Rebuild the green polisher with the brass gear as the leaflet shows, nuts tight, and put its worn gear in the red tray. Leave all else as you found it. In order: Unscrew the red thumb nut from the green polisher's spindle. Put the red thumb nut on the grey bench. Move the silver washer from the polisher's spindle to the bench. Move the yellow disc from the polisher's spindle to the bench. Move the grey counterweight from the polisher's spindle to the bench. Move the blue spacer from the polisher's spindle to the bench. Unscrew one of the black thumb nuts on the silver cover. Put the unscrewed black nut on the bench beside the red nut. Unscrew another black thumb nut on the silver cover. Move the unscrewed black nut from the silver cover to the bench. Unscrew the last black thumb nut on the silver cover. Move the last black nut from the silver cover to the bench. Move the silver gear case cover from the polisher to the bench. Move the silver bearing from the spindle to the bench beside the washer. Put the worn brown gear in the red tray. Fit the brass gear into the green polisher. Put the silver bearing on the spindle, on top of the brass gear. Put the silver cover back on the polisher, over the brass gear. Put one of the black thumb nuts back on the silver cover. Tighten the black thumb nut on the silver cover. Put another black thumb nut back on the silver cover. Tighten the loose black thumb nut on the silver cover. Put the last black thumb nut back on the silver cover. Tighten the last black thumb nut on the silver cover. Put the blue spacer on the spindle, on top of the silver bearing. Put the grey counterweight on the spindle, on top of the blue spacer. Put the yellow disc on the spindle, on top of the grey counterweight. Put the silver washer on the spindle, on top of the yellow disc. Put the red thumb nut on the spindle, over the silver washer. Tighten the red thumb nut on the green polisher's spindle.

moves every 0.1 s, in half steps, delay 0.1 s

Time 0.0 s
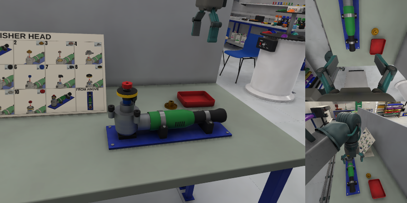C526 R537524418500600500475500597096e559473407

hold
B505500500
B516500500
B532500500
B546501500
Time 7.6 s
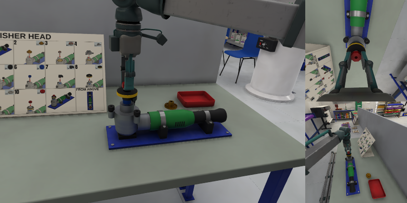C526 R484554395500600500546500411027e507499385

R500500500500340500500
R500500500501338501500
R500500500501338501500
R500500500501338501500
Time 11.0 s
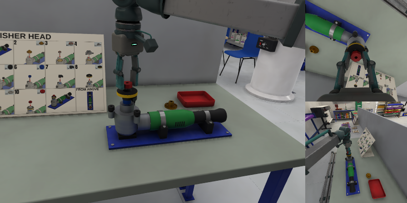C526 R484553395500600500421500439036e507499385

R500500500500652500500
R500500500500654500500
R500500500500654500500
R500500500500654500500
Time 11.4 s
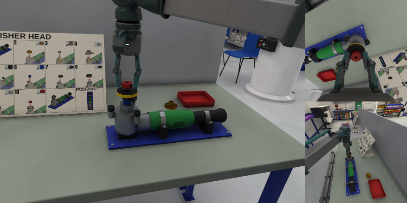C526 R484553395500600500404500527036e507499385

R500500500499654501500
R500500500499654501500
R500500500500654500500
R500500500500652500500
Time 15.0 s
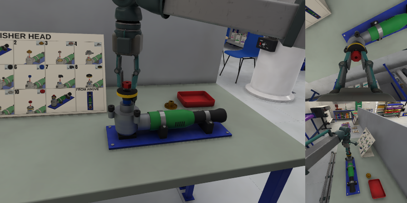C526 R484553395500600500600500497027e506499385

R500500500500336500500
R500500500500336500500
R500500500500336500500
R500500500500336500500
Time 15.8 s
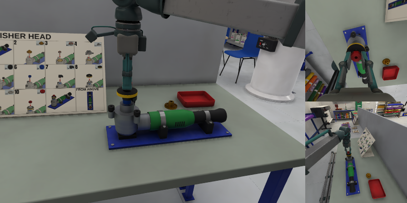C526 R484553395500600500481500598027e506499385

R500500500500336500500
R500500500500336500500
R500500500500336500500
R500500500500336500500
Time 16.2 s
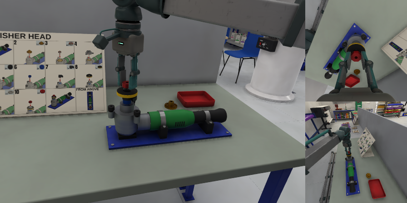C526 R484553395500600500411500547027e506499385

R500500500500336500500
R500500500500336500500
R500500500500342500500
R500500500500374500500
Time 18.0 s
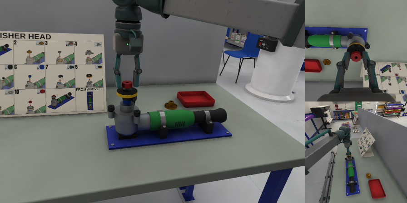C526 R484553395500600500402500478036e506499385

R500500500500656500500
R500500500500656500500
R500500500500656500500
R500500500500656500500
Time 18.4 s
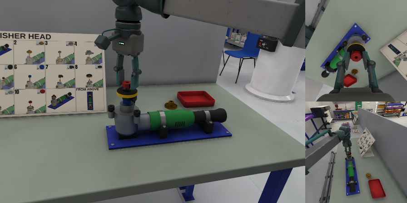C526 R484553395500600500419500559036e507499385

R500500500500656500500
R500500500500656500500
R500500500500656500500
R500500500500656500500
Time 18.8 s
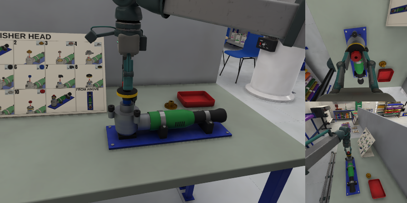C526 R484553395500600500492500600036e507499385

R500500500500656500500
R500500500500656500500
R500500500500656500500
R500500500500656500500
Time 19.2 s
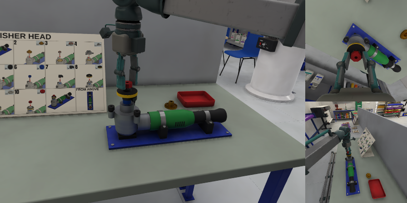C526 R484553395500600500570500572036e507499385

R500500500500656500500
R500500500499656501500
R500500500499656501500
R500500500500656500500
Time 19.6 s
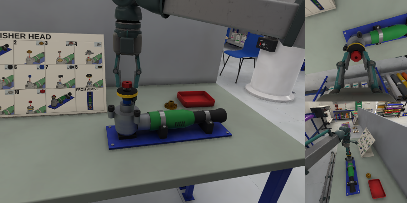C526 R484553395500600500600500494036e506499385

R500500500500656500500
R500502500500656500500
R500502500500656500500
R500500500500648500500
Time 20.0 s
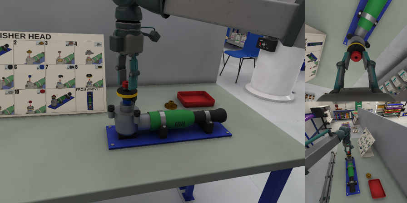C526 R484553395500600500561500421036e507499385

R500500500500612500500
R500500500500570500488
hold
hold
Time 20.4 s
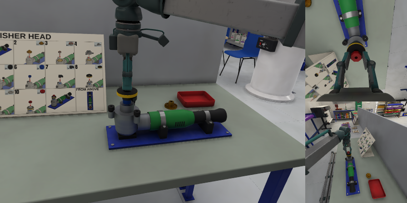C526 R484553395500600500507500400036e507499385

R500500500500504500500
hold
hold
R500500500500500500496
hold
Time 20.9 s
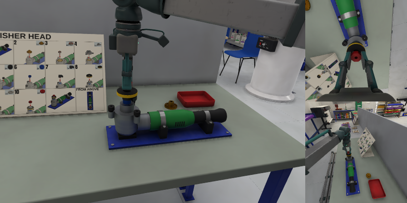C526 R484553395500600500504500400027e507499385

hold
R500500500500452500500
R500500500500406500500
R500500500500366500500
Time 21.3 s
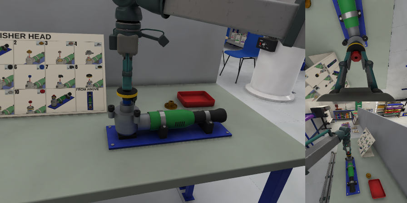C526 R484553395500600500523500403027e507499385

R500500500500352500500
R500500500500346500500
R500500500500344500500
R500500500500344500500
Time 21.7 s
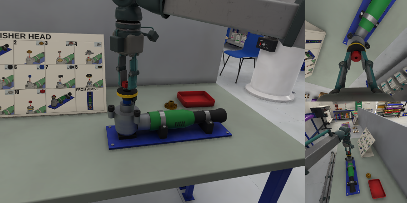C526 R484553395500600500587500450027e507499385

R500500500500344500500
R500500500500344500500
R500500500500342500500
R500500500500342500500
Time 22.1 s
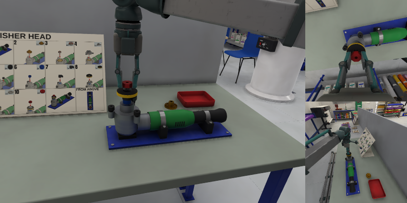C526 R484553395500600500597500522027e506499385

R500500500500344500500
R500500500500344500500
R500500500500344500500
R500500500500344500500
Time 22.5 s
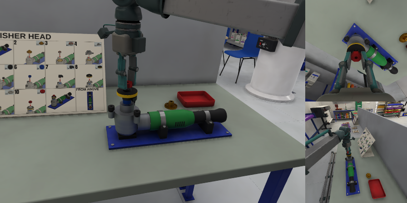C526 R484553395500600500547500588027e506499385

R500500500500344500500
R500500500500344500500
R500500500500344500500
R500500500500344500500
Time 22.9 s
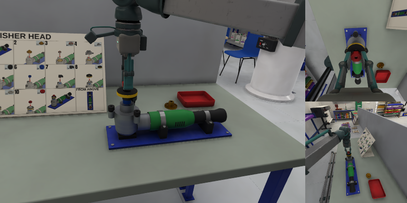C526 R484553395500600500464500593027e506499385

R500500500500344500500
R500500500500344500500
R500500500500344500500
R500500500500344500500
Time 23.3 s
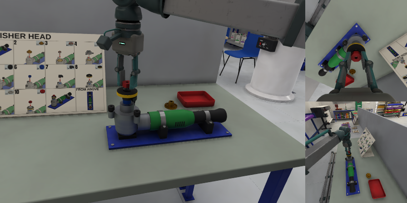C526 R484553395500600500406500535027e506499385

R500500500500342500500
R500500500500342500500
R500500500500350500500
R500500500500386500500
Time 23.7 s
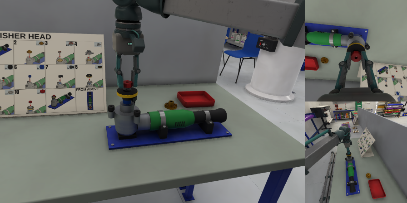C526 R484553395500600500413500451027e506499385

R500500500500430500510
R500500500500466500509
hold
hold
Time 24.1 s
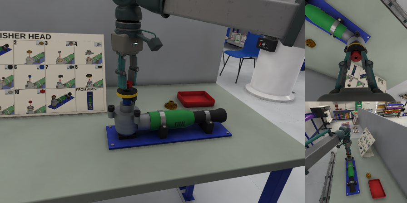C526 R484553395500600500439500421027e507499385

hold
hold
hold
hold
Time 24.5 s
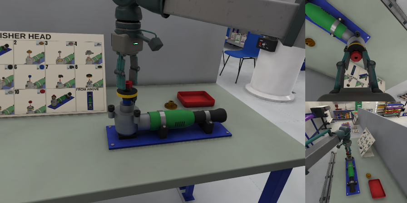C526 R484553395500600500440500420036e507499385

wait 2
R500500500500548500500
R500500500500594500500
R500500500500632500500
R500500500500646500500
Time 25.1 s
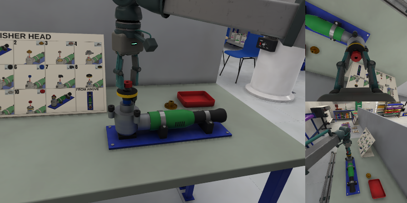C526 R484553395500600500420500440036e507499385

R500500500500652500500
R500500500500654500500
R500500500500654500500
R500500500500654500500
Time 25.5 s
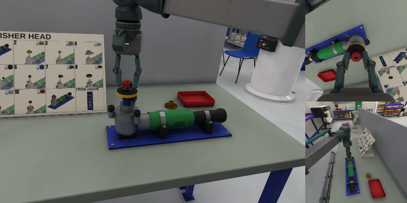C526 R484553395500600500402500518036e507499385

R500500500500654500500
R500500500500654500500
R500500500500652500500
R500500500500652500500
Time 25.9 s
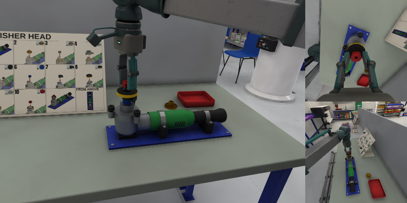C526 R484553395500600500448500586036e507499385

R500500500500652500500
R500500500500654500500
R500500500500654500500
R500500500500654500500
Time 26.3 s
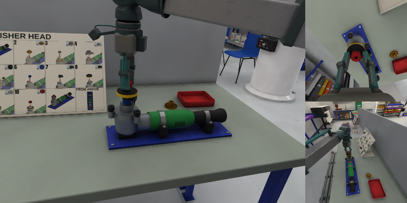C526 R484553395500600500529500596036e507499385

R500500500500654500500
R500500500499654501500
R500500500499654501500
R500500500500654500500
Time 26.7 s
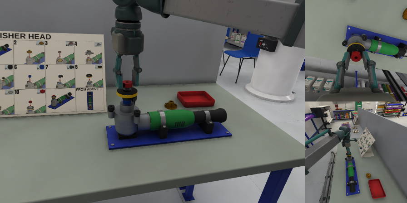C526 R484553395500600500591500542036e506499385

R500500500500654500500
R500500500500654500500
R500500500500652500500
R500500500500652500500
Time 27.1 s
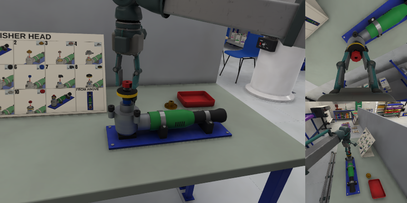C526 R484553395500600500592500460036e507499385

R500500500500652500500
R500500500500646500500
R500500500500612500500
R500500500500570500488
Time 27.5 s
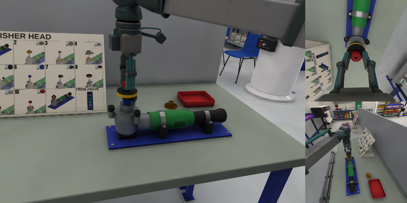C526 R484553395500600500534500406036e507499385

R500500500500534500500
hold
hold
hold
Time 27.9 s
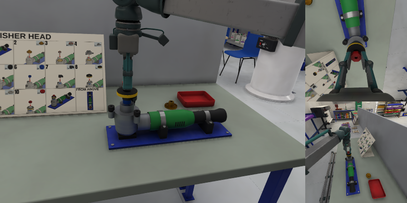C526 R484553395500600500513500401027e507499385

hold
R500500500500500500496
hold
hold
R500500500500450500500
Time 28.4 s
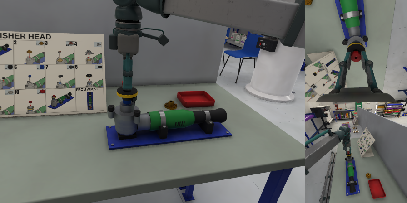C526 R484553395500600500513500401027e507499385

R500500500500400500500
R500500500500358500500
R500500500500344500500
R500500500500338500500
